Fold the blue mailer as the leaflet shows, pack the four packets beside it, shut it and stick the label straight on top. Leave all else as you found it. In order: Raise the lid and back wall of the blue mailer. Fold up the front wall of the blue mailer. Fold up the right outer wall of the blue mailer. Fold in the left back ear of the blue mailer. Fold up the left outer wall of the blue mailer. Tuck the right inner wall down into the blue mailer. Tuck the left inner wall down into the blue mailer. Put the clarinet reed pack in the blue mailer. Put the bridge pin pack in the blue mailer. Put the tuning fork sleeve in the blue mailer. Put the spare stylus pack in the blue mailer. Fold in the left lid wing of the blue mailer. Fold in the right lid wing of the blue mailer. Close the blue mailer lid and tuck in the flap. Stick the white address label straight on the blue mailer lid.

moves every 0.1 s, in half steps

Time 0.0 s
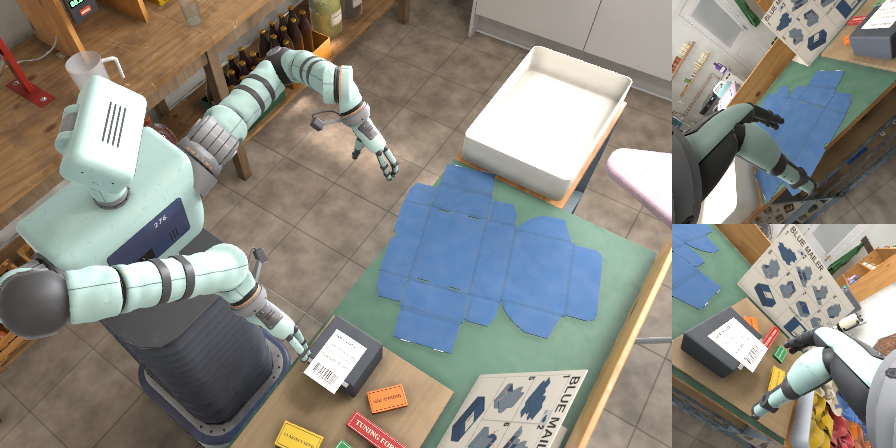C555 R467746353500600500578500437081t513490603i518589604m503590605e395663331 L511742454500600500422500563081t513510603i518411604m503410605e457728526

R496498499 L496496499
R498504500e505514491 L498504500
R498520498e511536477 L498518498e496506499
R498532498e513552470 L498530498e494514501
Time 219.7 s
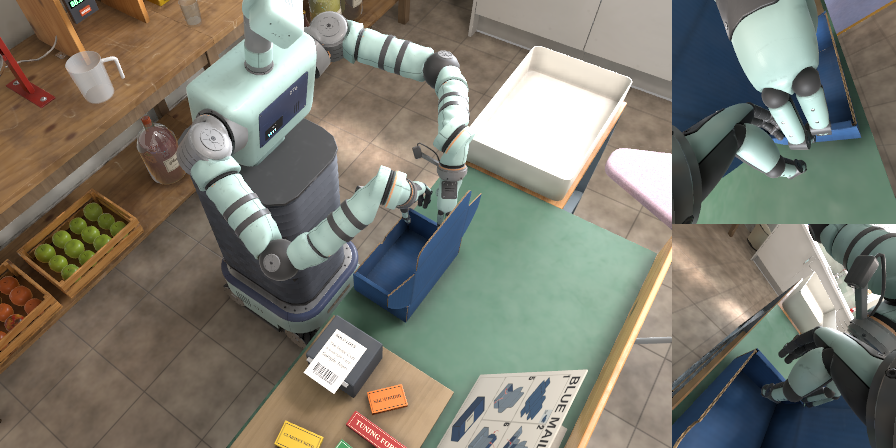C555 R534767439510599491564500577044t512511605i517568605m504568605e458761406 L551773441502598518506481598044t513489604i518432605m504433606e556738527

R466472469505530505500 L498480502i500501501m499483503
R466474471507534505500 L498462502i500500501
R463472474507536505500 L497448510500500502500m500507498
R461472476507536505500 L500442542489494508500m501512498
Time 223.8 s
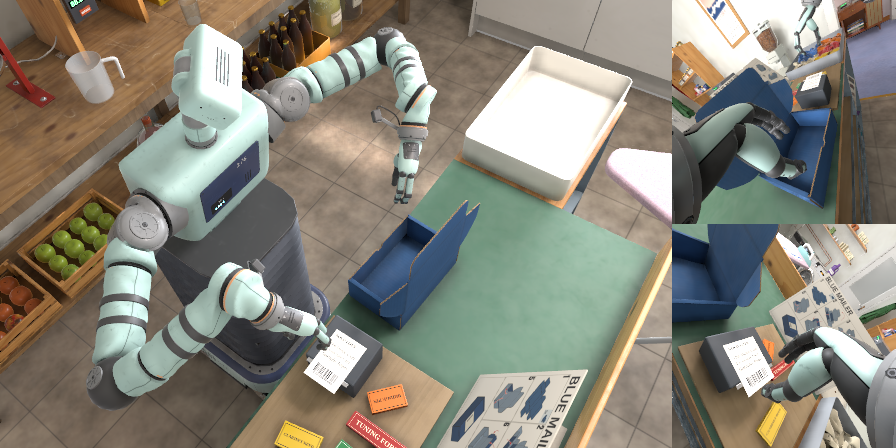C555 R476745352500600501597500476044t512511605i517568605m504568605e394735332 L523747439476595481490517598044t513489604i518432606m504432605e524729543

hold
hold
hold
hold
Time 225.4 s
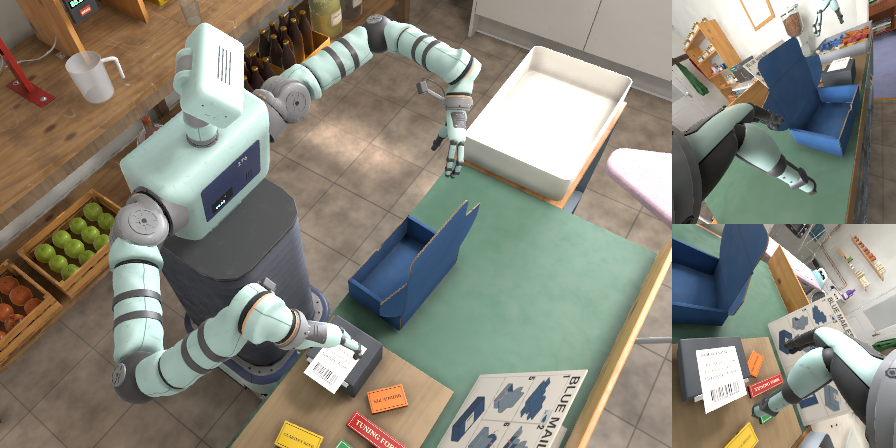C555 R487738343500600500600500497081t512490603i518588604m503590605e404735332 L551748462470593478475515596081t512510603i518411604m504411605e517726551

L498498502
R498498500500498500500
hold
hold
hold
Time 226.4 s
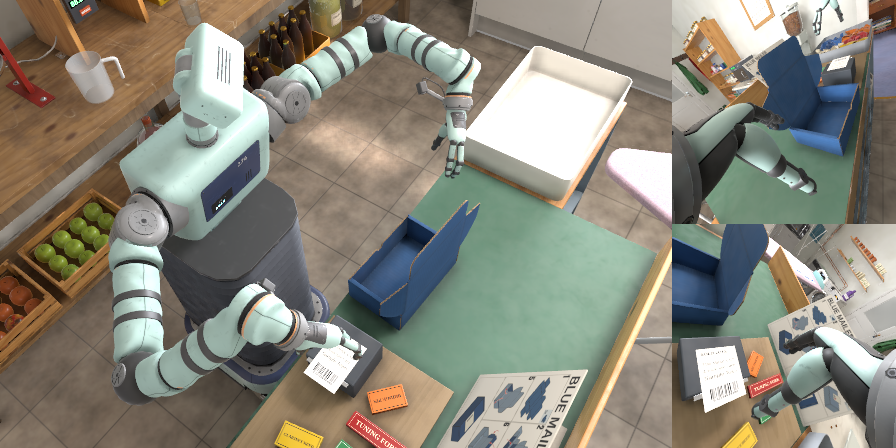C555 R487738343500600500600500498081t512489603i518588605m503590605e404735332 L551748461470593478475514596081t513510603i518411604m504411605e517726551

hold
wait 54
R489512490500486500500t500508502i500495501m500495500
R481528479500470498500i500495501e491542503
R478534472500464498500i500496500e491546503
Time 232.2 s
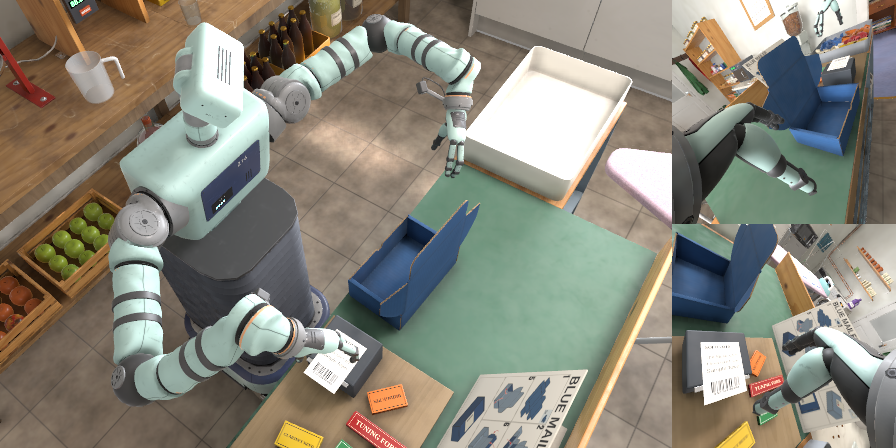C555 R485741341500600500600500510077t512494604i517582606m503586605e403740332 L551748462470593478475514596081t513510603i518411604m504411605e517725551

R478534472500464500500i500500499m500495500e493536503
R478530474500464500500i500503499
R479526477500464500500
R481524479500464500500t500504501i500505499m500499500
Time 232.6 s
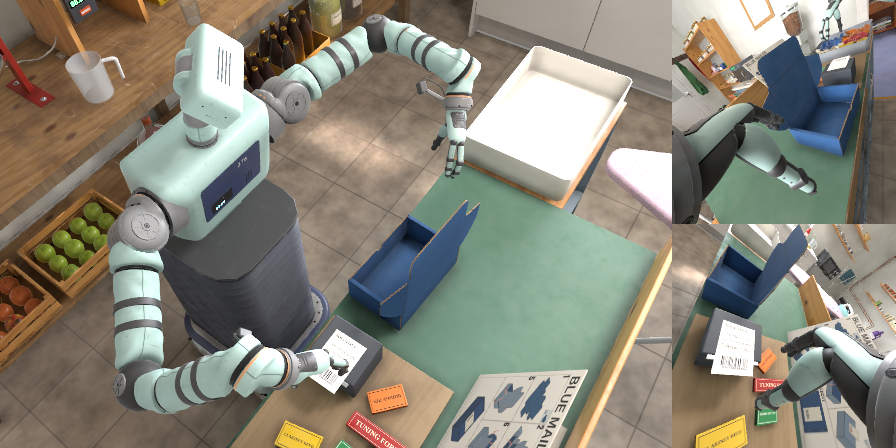C555 R481748335501600501593499537070t512497605i517579607m503582605e401746333 L551748461470593478475514596081t513510603i518411604m504411605e517726551

R481520477500464500500t501500500i501506498
R481518477500466500500i501503499
R481520479500466500500t500498499i500501499
R481520479498464500500i500501499
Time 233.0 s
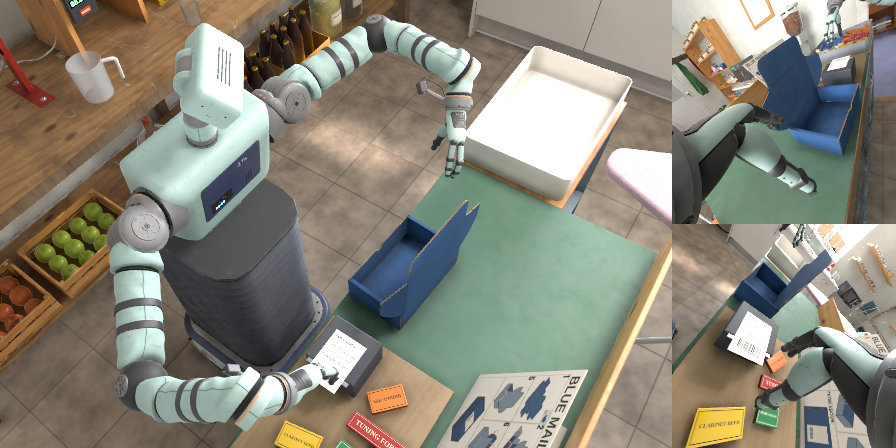C555 R477753330501600501579498561070t513498605i518580607m503581605e401748333 L551748461470593478475514596081t513510603i518411604m504411605e517726551

R481520477498464500500
R481518477500464500500i500503498
R481518479500464500500t500503501i500506499m500499500
R481520479500466502500t500511501i500501500m500496500
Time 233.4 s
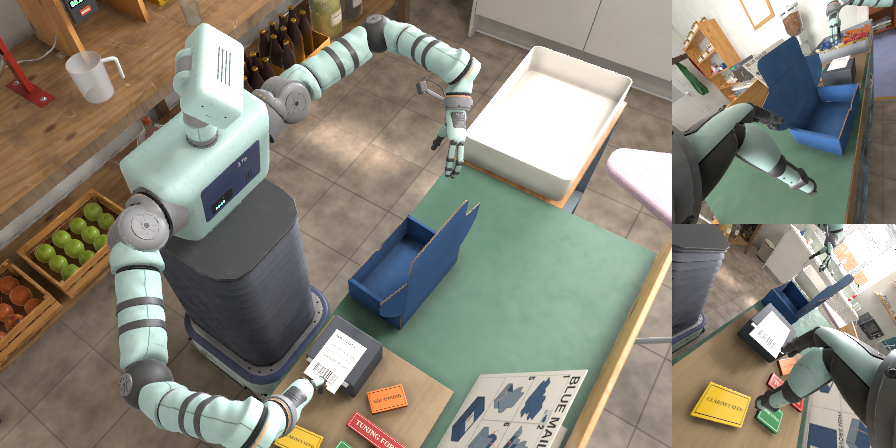C555 R474758325502600502559498581071t513498604i517580607m503581605e404746333 L551748461470593478475514596081t513510603i518411604m504411605e517725551

R479524477500466502500t500499500i500502499m500500499
R479552477498472500500t500497499i500500499m500501500
R479574477498482500500i500501499
R486552486500492500500i500503498
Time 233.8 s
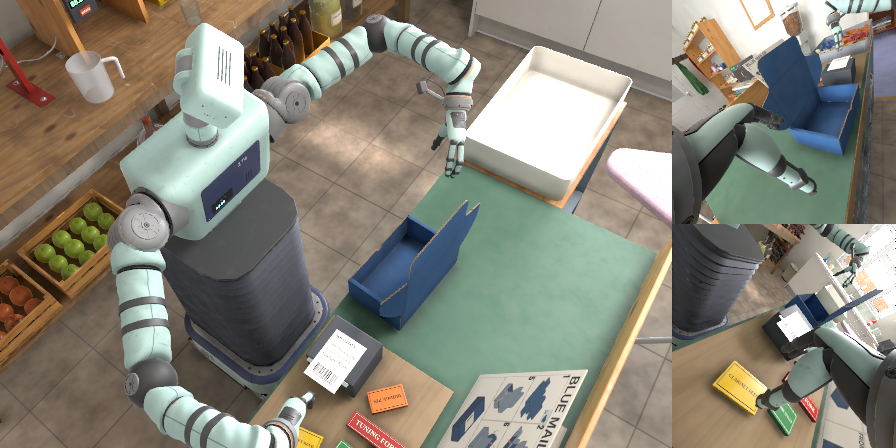C555 R470770319501600502541498591069t513498604i517579607m503581605e405749334 L551748461470593478475514596081t513510603i518411604m504411605e517726551

R495516495t500499500
hold
hold
Rt500504501i500506499m500499500
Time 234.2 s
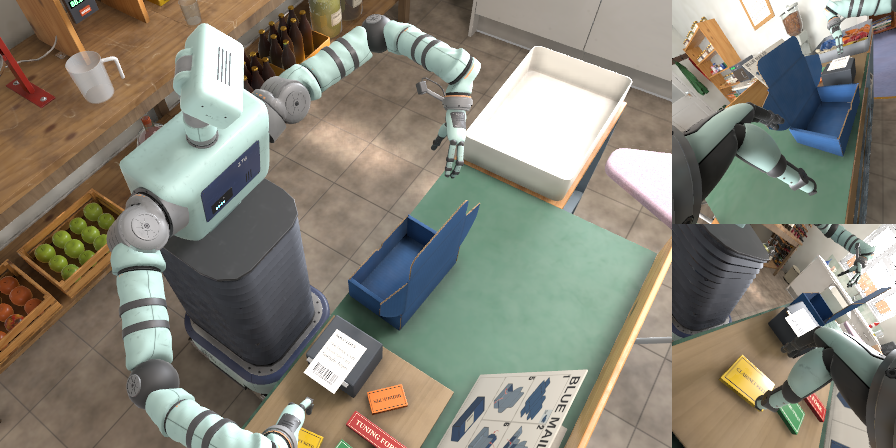C555 R469772319501600502540498592070t512497604i517579607m503581605e405750334 L551748461470593478475514596081t513510603i518411604m504411605e517725551

Rt500511501i500501500m500496500
R496518499t501517501i500496501m500494500
R496552499500504500500t501515500i500493501
R496564499t500491499i501503498m500503500
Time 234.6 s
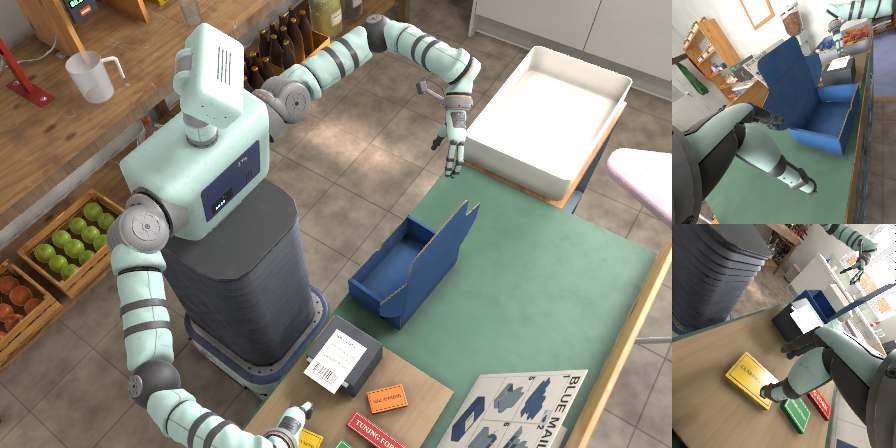C555 R469778318501600502541498591052t513512605i517577607m504576605e405753335 L551748461470593478475514596081t513510603i518411604m504411605e517726551

R496550499m500505500
R498536502i500504498
R498532502
R498524502i500499500
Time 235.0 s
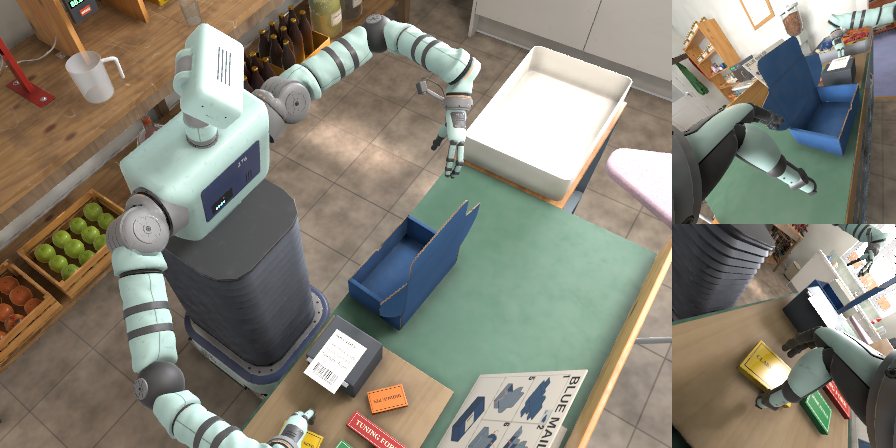C555 R469788318501600502542498591070t513498605i518581605m503581605e405759337 L551748461470593478475514596081t513510603i518411604m504411605e517725551

hold
hold
hold
Rt500506500i500494500m500495500
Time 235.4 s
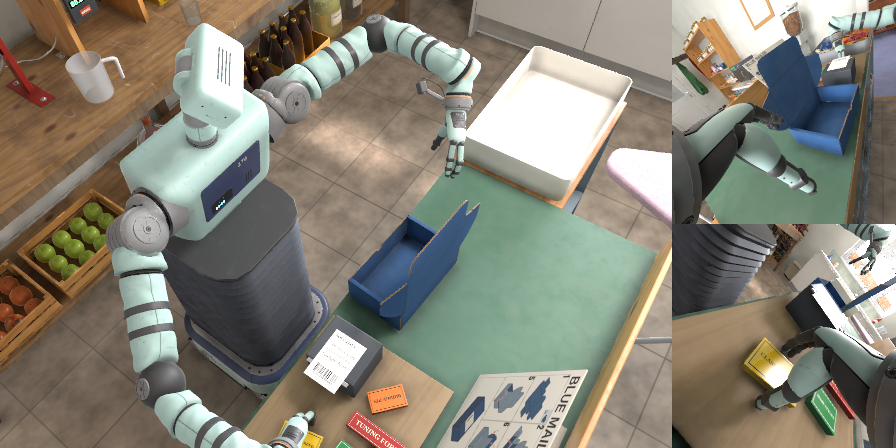C555 R469790318501600502542498591070t513498604i518581605m503581605e405760338 L551748461470593478475514596081t513510603i518411604m504411605e517725551

Rt500511500i500488500m500489500
Rt500512500i500488500m500488500
Rt500511500i500488500m500488500
Rt500511500i500490500m500489500
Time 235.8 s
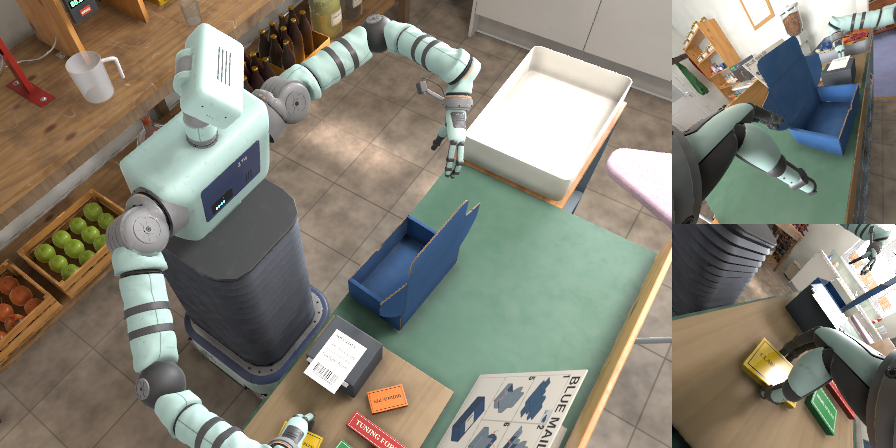C555 R469790318501600502542498591047t513509605i518568605m503568606e405760338 L551748461470593478475514596081t513510603i518411604m504411605e517726551

Rt500500499i500499500m500500499
Rt500509499i500497499m500500499
Rt501517498i500492499m500497499
Rt501522497i499488498m500494499
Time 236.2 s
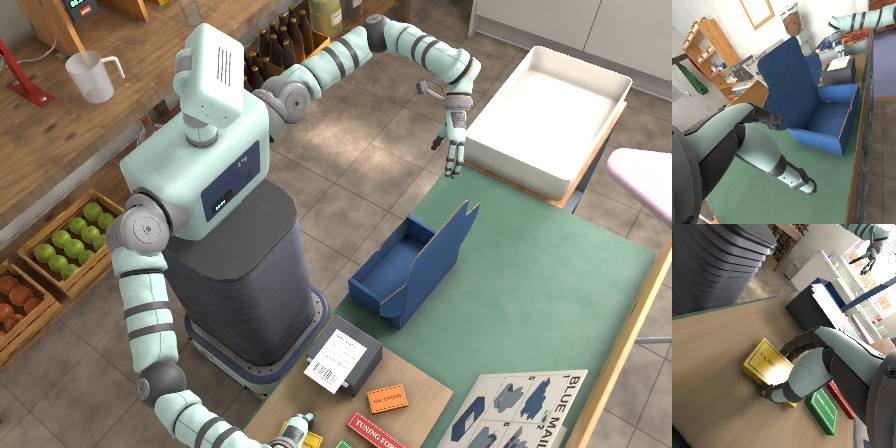C555 R469790318501600502542498591045t513510604i518568605m503569605e405760338 L551748461470593478475514596081t513510603i518411604m504411605e517726551

Ri499487498m500493499
Rt501521497i499485498m500491499
hold
Rt502521496m500491498
hold
